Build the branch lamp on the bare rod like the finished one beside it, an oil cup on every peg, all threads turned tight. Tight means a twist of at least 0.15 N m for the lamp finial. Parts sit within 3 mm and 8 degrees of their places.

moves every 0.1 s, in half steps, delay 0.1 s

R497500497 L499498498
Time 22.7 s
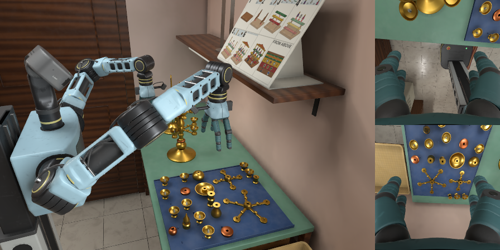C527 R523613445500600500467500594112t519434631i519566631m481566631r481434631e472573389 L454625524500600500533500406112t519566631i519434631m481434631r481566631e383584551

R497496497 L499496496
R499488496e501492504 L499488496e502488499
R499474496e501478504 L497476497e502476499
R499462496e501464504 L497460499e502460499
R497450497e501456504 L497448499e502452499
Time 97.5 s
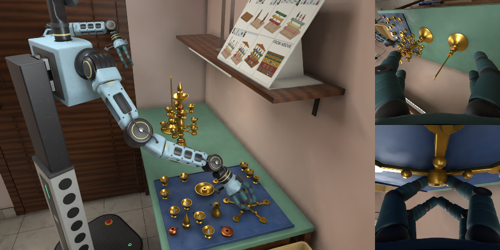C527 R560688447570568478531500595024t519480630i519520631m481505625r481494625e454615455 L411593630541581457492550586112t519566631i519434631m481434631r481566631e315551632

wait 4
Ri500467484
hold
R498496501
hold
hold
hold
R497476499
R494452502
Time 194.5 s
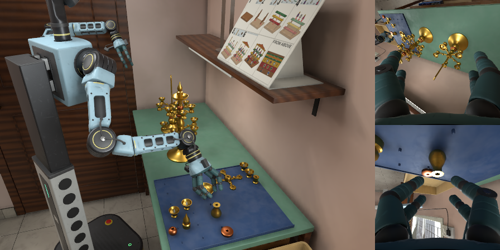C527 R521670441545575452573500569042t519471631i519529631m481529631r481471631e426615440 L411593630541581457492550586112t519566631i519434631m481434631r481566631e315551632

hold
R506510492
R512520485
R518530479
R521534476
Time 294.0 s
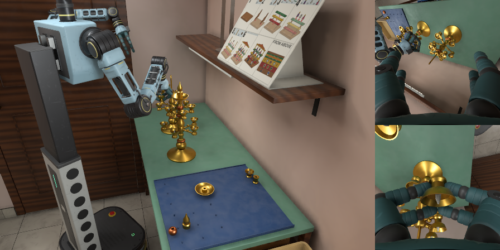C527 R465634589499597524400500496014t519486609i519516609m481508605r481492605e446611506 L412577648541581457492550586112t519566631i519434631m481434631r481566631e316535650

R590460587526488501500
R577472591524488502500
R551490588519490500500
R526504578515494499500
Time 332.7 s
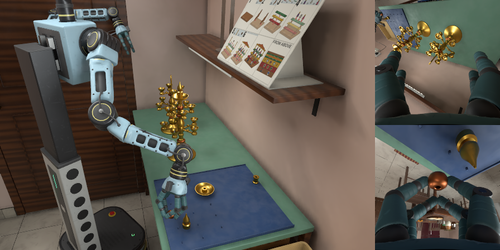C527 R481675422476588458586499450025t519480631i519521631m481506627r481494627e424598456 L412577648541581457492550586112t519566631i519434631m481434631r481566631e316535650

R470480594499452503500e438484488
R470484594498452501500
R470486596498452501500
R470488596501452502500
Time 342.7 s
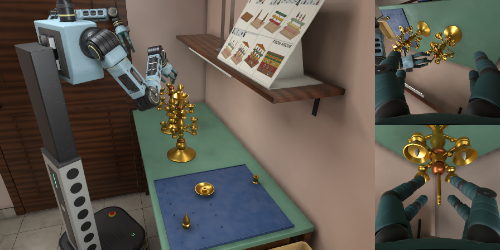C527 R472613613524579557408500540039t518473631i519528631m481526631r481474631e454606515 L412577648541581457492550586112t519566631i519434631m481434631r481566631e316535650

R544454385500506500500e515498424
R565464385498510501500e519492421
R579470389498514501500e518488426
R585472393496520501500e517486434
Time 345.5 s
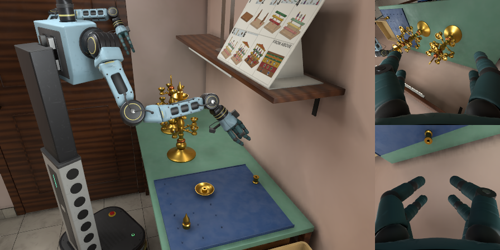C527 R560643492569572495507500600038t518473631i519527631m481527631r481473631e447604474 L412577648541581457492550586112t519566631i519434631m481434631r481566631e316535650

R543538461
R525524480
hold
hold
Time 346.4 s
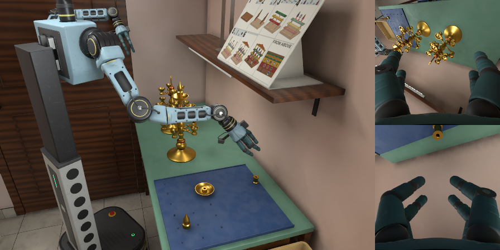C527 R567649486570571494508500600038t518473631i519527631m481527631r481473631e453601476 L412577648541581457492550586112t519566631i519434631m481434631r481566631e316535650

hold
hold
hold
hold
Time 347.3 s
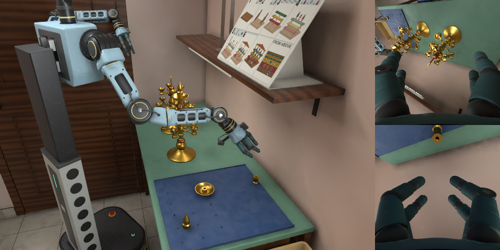C527 R567653486570571494508500600038t518473631i519527631m481527631r481473631e453604476 L412580648541581457492550586112t519566631i519434631m481434631r481566631e316537650

R497562499e501554504 L497564499e503558501
R497558499e501552502 L497558499e503556501
R497550499e501552502 L497550499e503552501
R497550499e501552502 L497550499e503550501
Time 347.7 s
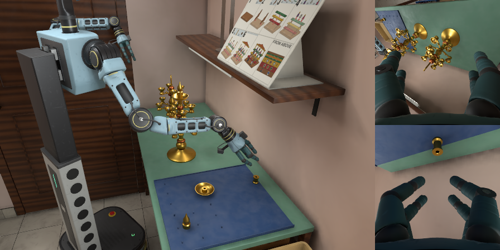C527 R567663486570571494508500600038t518473631i519527631m481527631r481473631e453613477 L412591648541581457492550586112t519566631i519434631m481434631r481566631e316546650

R497550499e501552502 L497550499e503550501
R500550500e503552501 L497550499e503552501
R500548500e502552499 L497548499e503552501
R500540500e501552497 L497542499e502550499
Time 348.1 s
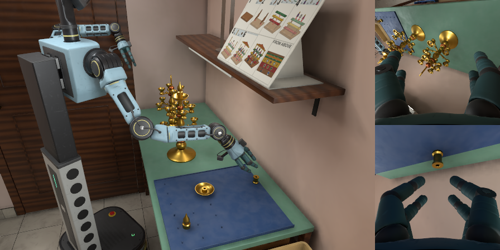C527 R567671486570571494508500600038t518473631i519527631m481527631r481473631e453622477 L412598648541581457492550586112t519566631i519434631m481434631r481566631e316555650

R497528499e499542498 L497528499e502538499
R497512499e499524498 L497514499
hold
hold
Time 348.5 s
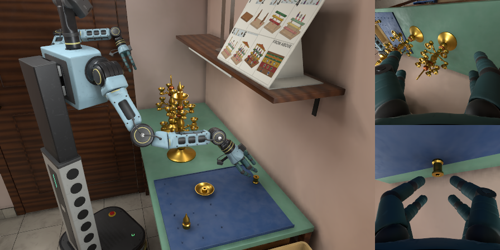C527 R567677486570571494508500600038t518473631i519527631m481527631r481473631e453629476 L412604648541581457492550586112t519566631i519434631m481434631r481566631e316562650

hold
R508508499499500498500
R516518498
R529528498
R533532497
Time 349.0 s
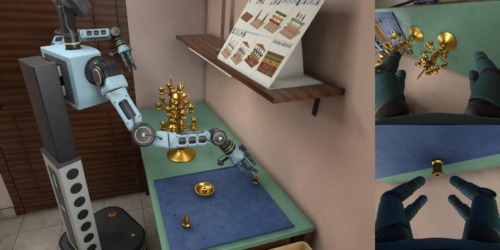C527 R568678486571571494508500600038t518473631i519527631m481527631r481473631e455629477 L412604648541581457492550586112t519566631i519434631m481434631r481566631e316562650

R535532496
R531530497
R525524498
R516518498
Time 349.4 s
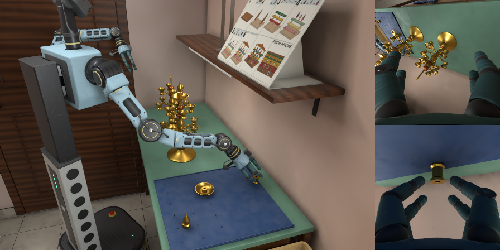C527 R575684486571570494508500600038t518473631i519527631m481527631r481473631e461626482 L412604648541581457492550586112t519566631i519434631m481434631r481566631e316562650

hold
R502504499
hold
hold
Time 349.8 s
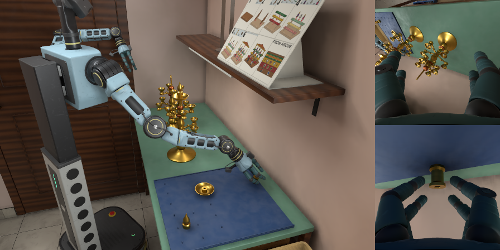C527 R577686485571570494508500600038t518473631i519527631m481527631r481473631e465624485 L412604648541581457492550586112t519566631i519434631m481434631r481566631e316562650

hold
Rt500506500i500494500m500494500r500505500
R496500499500498500500t500512500i500488500m500487500r500512500
Rt500512500i500488500
R496500499500496500500t500511500i500488500m500488500r500512500
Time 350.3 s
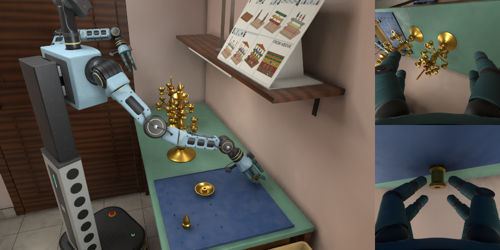C527 R577686485571571494508500600029t518478631i519523631m481523631r481477631e465624485 L412604648541581457492550586112t519566631i519434631m481434631r481566631e316562650

R497498499t500502499i500496498m500497498r500502499
Rt500506496i500488494m500492495r500507496
Rt500510494i500480490m500487492r500512493
Rt500511495r500513494
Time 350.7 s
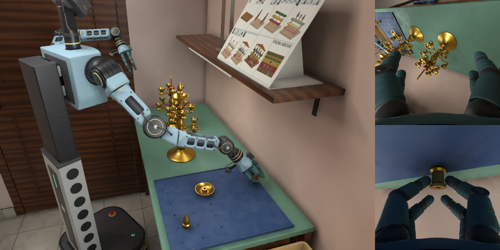C527 R577687485571571495506500600021t518482631i519519632m481513630r481486630e465624484 L412604648541581457492550586112t519566631i519434631m481434631r481566631e316562650

Rt500513495i500480492m500489495r500511495
Rt500513496m500493498r500507498
hold
hold
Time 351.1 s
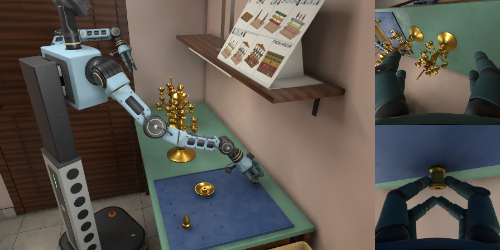C527 R577687485571571495506500600019t518483630i519518631m481505626r481493627e465624484 L412604648541581457492550586112t519566631i519434631m481434631r481566631e316562650

R496496499
hold
hold
hold
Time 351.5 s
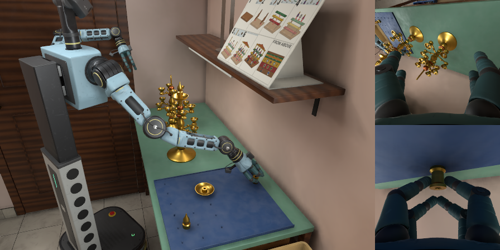C527 R577687485571571495506500600019t518483630i519518631m481505627r481493627e465624484 L412604648541581457492550586112t519566631i519434631m481434631r481566631e316562650

R498496501 L497498499
R498490501e501490504 L497490499e503490501
R498476501e501476504 L497476499e503476501
R497458499e501460502 L497460499e503460501
R497442499e499452498 L496444499e503450501
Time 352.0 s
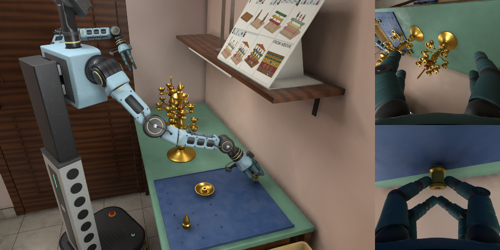C527 R577684486571571495506500600019t518483630i519518631m481505627r481493627e465623484 L412602648541581457492550586112t519566631i519434631m481434631r481566631e316561650

R497434499e497450497 L496438499e503448501
R497438499e497450499 L496440499e503448501
R497444499e500450500 L497446499e503450501
R498448501e501450502 L497450499e503450501
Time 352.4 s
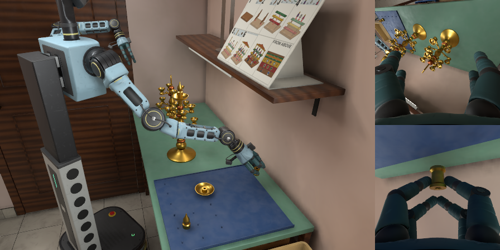C527 R577674485571571495506500600019t518483630i519518631m481505627r481493627e464615483 L412592648541581457492550586112t519566631i519434631m481434631r481566631e316553650

R498450501e501450502 L497452499e503450501
R496450501e501450502 L497452499e503450501
R496448499e501448502 L497452499e503450501
R497448499e501446504 L497450499e503448501
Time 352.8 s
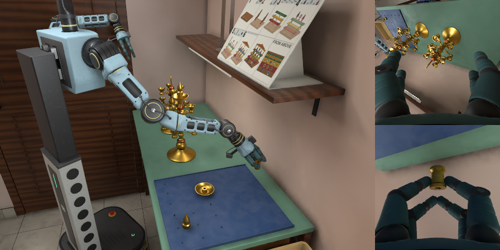C527 R577666486571571495506500600019t518483630i519518631m481505627r481493627e464607483 L412583648541581457492550586112t519566631i519434631m481434631r481566631e316544650

R497454499e505446507 L496456499e503450501
R497468499e505456509 L496470499e503460501
hold
hold
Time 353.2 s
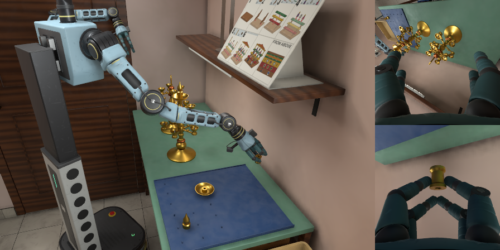C527 R577659485571571495506500600019t518483630i519518631m481505627r481493627e464598484 L412577648541581457492550586112t519566631i519434631m481434631r481566631e316536650

R498498501
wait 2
L497498499
R492486503
R485470512499498498500
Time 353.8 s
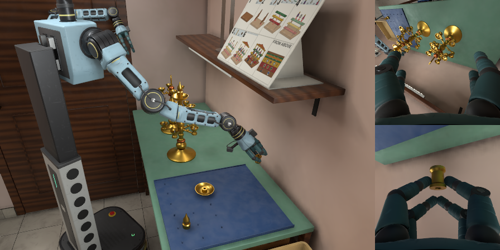C527 R577659486571571495506500600019t518483630i519518631m481505627r481493627e465597484 L412577648541581457492550586112t519566631i519434631m481434631r481566631e316535650

R470452528499494498500
R449440548499488498500
R432434565502482499500
R418436578502478499500
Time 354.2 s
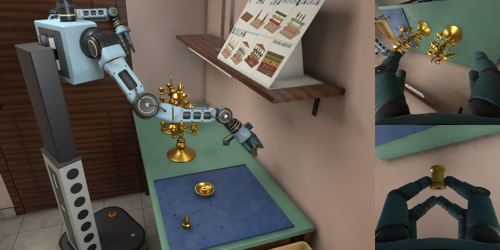C527 R572651491571570498502501600019t518483630i519518631m481505627r481493627e459600480 L412577648541581457492550586112t519566631i519434631m481434631r481566631e316535650

R411440585502478499500
R409446590500476500500
R409448590501476502500e452514483
R409448590501474502500e459510487
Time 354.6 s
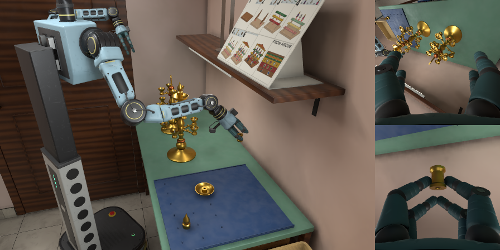C527 R559643504571570506491500600019t518483630i519518631m481505627r481493627e448604474 L412577648541581457492550586112t519566631i519434631m481434631r481566631e316535650

R411444589499474504500e466506489
R410442587499472504500e478502487
R411438585498470507500e491498486
R413432582499470509500
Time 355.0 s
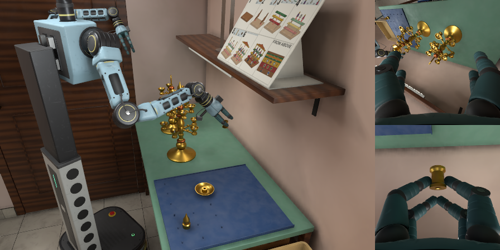C527 R542632521568571517475501597019t518483630i519518631m481505627r481493627e441605471 L412577648541581457492550586112t519566631i519434631m481434631r481566631e316535650

R416426579496468512500
R417420576495466515500
R421416575493464515500
R423414576493462515500
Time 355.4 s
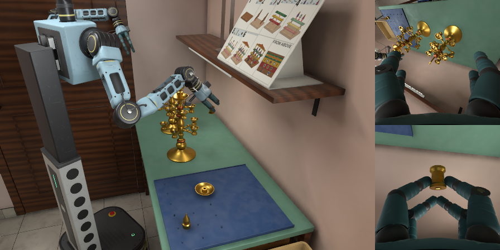C527 R528620535559576527458501591019t518483630i519518631m481505627r481493627e443603469 L412577648541581457492550586112t519566631i519434631m481434631r481566631e316535650

R426414579494462513500e566480530
R428416583495462510500e568482542
R430424589496464508500
R430434595499464503500
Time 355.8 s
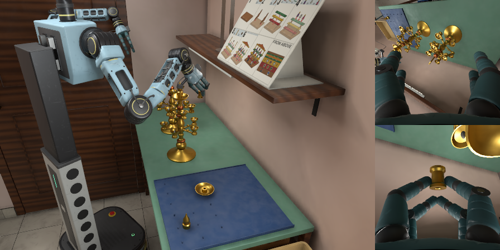C527 R515606549547581535439501580019t518483630i519518631m481505627r481493627e453600473 L412577648541581457492550586112t519566631i519434631m481434631r481566631e316535650

R428448602504466499500
R423464606508470493500
R422480609514478491500e512514564
R422492613515486488500e500522570
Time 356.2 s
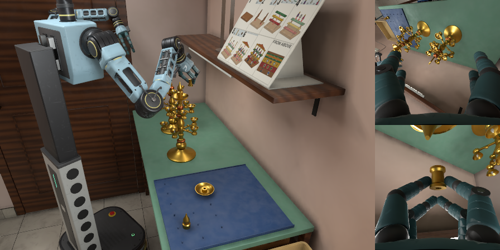C527 R503598567541580544426501567019t518483630i519518631m481505627r481493627e462598482 L412577648541581457492550586112t519566631i519434631m481434631r481566631e316535650

R427496617516496490500e495524587
R433494622514504491500e497518603
R438490624510510492500e496512620
R441488627507514495500e490502633
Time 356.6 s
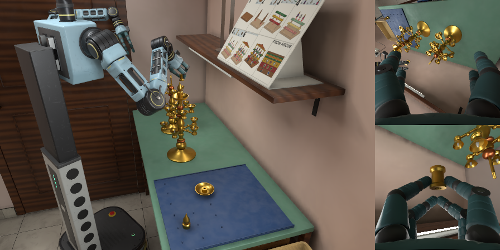C527 R492597587545574550425500566019t518483630i519518631m481505627r481493627e462602495 L412577648541581457492550586112t519566631i519434631m481434631r481566631e316535650

R444486628505516496500e484492640
R443488627505518496500
R444494618503516497500
R449502601503514497500
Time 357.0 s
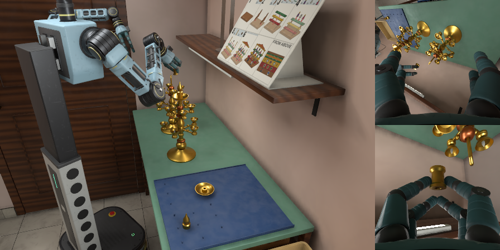C527 R483596609552571547432501574019t518483630i519518631m481505627r481493627e460601518 L412577648541581457492550586112t519566631i519434631m481434631r481566631e316535650

R459510574
R473518544502504499500
R486516520
hold
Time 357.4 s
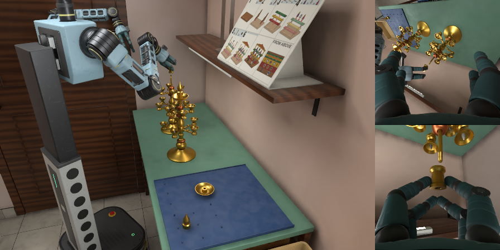C527 R476598621555570545436501577019t518483630i519518631m481505627r481493627e455599531 L412577649541581457492550586112t519566631i519434631m481434631r481566631e316535650

R497504499
R499500498
hold
hold
